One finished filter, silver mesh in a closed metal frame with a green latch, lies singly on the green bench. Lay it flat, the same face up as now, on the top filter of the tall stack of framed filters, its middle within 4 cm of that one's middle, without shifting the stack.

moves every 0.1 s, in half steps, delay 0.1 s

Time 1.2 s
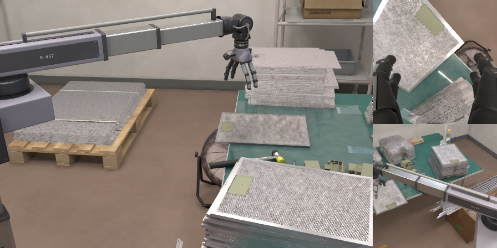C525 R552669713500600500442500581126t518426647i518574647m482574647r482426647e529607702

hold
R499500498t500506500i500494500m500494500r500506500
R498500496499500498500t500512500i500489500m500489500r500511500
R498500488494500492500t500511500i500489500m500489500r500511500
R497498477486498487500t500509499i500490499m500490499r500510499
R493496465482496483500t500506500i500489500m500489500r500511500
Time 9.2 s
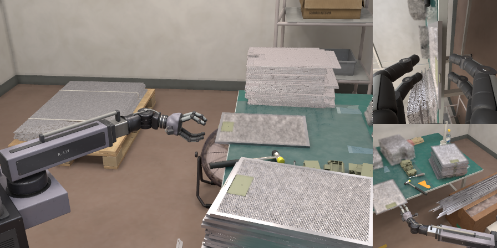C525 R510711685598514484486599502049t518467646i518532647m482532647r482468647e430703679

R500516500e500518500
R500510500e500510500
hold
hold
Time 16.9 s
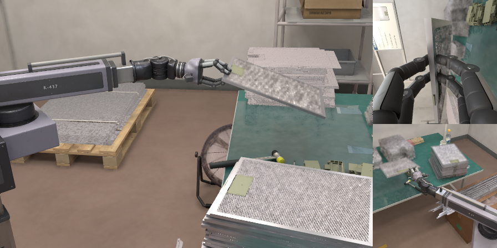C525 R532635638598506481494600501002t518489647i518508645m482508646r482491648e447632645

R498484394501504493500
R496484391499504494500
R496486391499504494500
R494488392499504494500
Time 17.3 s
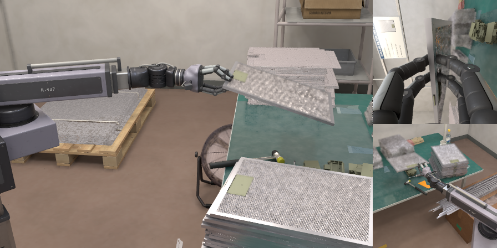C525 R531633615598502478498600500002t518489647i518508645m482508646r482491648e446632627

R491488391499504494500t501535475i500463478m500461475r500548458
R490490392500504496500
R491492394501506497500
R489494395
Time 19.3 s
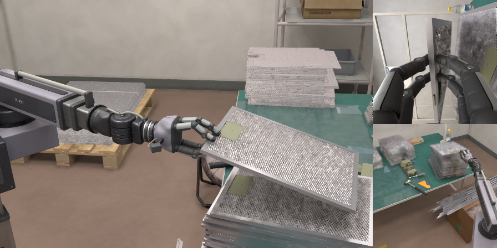C525 R512632506595500468500600500002t519490646i518508645m482509646r482491648e435632543

R490494469t500535473i500464480m500461476r500548456
R493496483
R498496492
hold
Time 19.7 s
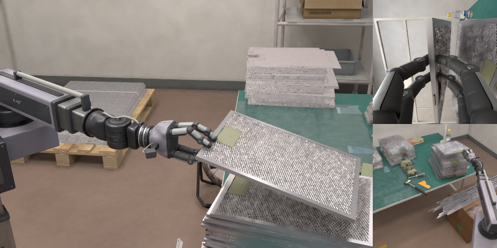C525 R510632500594500466500600500002t519490646i518508645m482509646r482491648e433632538

hold
hold
hold
hold
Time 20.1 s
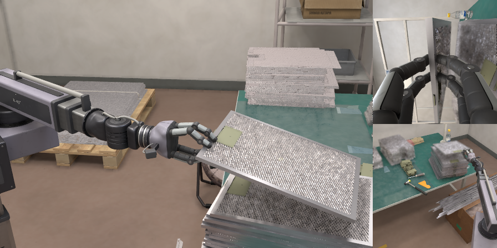C525 R510632500594500466500600500002t519490646i518508646m482509646r482491648e433632537

R498494501
hold
hold
R500494500
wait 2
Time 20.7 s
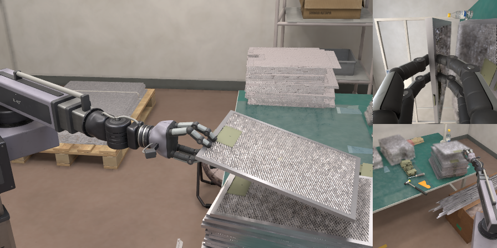C525 R510632500594500466500600500002t519490646i518508646m482509646r482491648e433632537

R502494499
R504494498t500535473i500465481m500461477r500548455
R504494498499498498500
hold
R502496499
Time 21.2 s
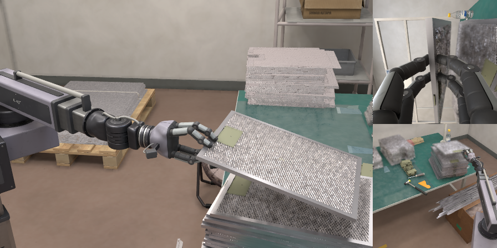C525 R511632500594500467500600500002t518490646i518508646m482509646r482491648e433632537

R500496500501500497500
hold
R500494500
hold
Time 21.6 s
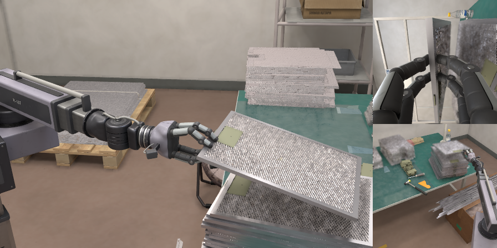C525 R511632500594500467500600500002t518490646i518508646m482509646r482491647e434632537

R500496500
R500502500
R500514500e500514500
R500530500e500530500
R498542501e500542500
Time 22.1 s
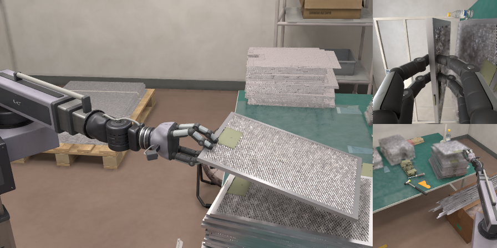C525 R511633500594500467500600500002t518490646i518508646m482509646r482491647e434634537

R498552501e500548500
R500558500e500546500
R500552500e502544499
R500550500t500535472i500464480m500461477r500548454e500544500
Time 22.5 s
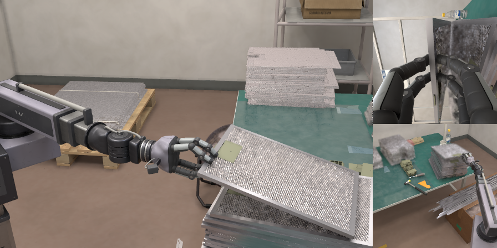C525 R511644500594501467499600501002t518490646i518508646m482509646r482491647e434643537

R500548500e500544500
R500548500e500544500
R500546500e500544500
R500548500t500534474i500462478m500459475r500547455e500546500
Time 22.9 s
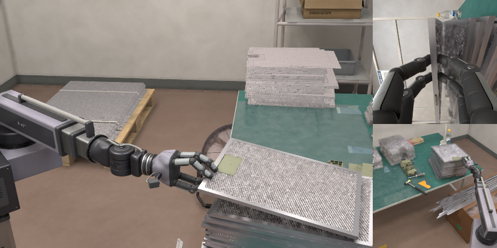C525 R511654500594502467498600501002t518491645i518509646m482510647r482492647e434653537

R500546500e500546500
R500540500i500460476m500459474e500544500
R500528500e500538500
R500514500e500518500
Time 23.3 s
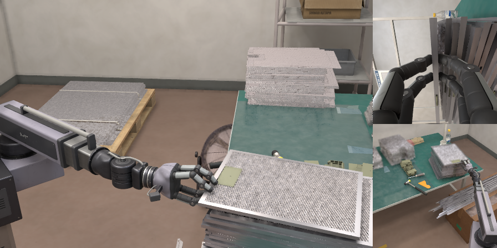C525 R511664500594501467499600501002t518492645i518510647m482511647r482493646e434663537

R500502500499500498500e500500500
Ri500461477m500458473r500546456e500494500
R500496500
Ri500460475
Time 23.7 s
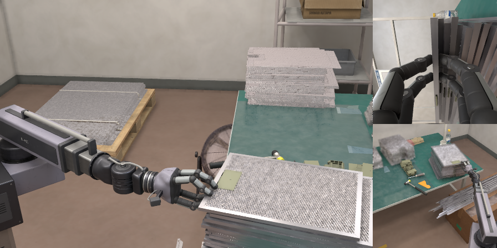C525 R511666500594500467500600500002t518492645i518510647m482511647r482493646e434666537

R500498500500500500500t500529480i500464480m500463479r500542465
Rt500513493i500484494m500483494r500521489
Rt500499500i500500501m500500501r500501500
Rt500499500i500501500m500501500r500499500
Rt500499500i500501499m500501499r500499499
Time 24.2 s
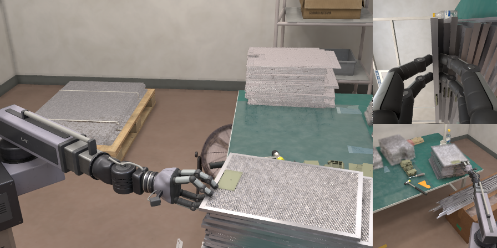C525 R511666500594500467500600500006t518490645i518512648m482513649r482490648e434666537

Rt500499500i500501499m500501499r500499499
Rt500496500i500504499m500504499r500496499
Rt500489501i500510499m500510499r500489500
R500498500i500511499m500510499
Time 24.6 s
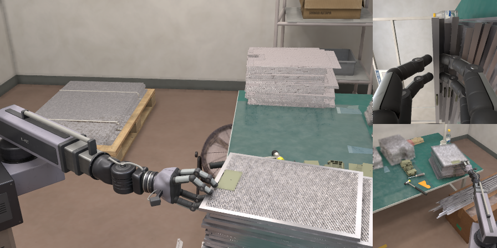C525 R511666500594499467501600500012t518487645i518515647m482516647r482488646e434666537

Rt500495501i500510499m500505499
Rm500501500
R498500501t500499500m500499500
R496500502i500504501
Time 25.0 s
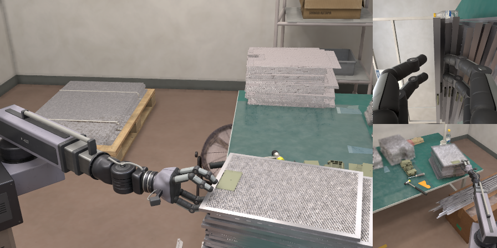C525 R511666500594499467501600500027t518480646i518523645m482522646r482479647e434666537

R487500505
R477498508i500501501
R462498514i500497501
R452500517i500496500
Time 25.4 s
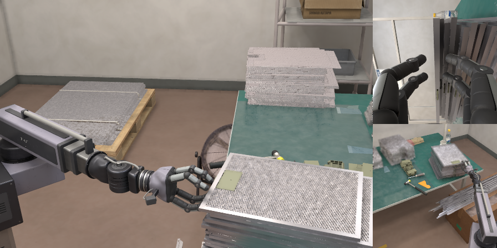C525 R507665501594500467500600500031t518479646i518526646m482521646r482479647e431666538

R448500517i500496500
R450500518
R464500513
R479500507
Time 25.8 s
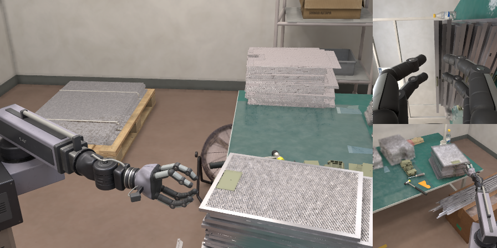C525 R497665505594500467500600500027t518479646i518522646m482521646r482479647e421666542

R494500501
R498500501
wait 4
R500502500
hold
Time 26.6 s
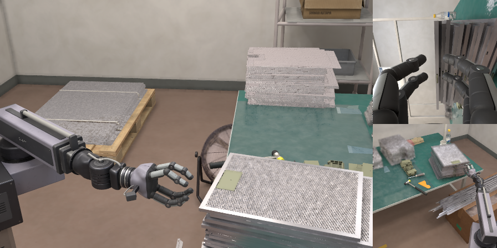C525 R495665506594500467500600500027t518479646i518521646m482521646r482479647e419666543

hold
hold
hold
hold
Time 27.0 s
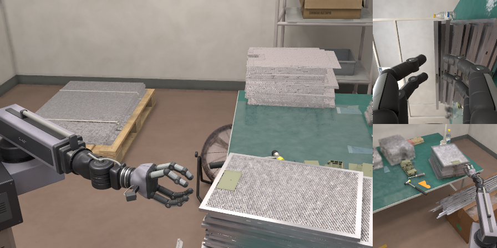C525 R495666506594500467500600500027t518479646i518521646m482521646r482479647e419666543

hold
hold
hold
hold
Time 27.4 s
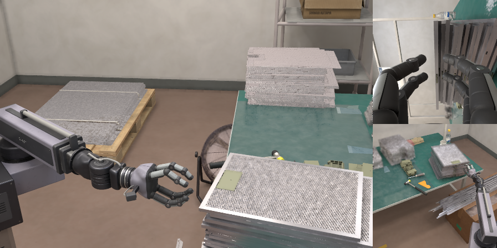C525 R495666506594500467500600500027t518479646i518521646m482521646r482479647e419666543

done
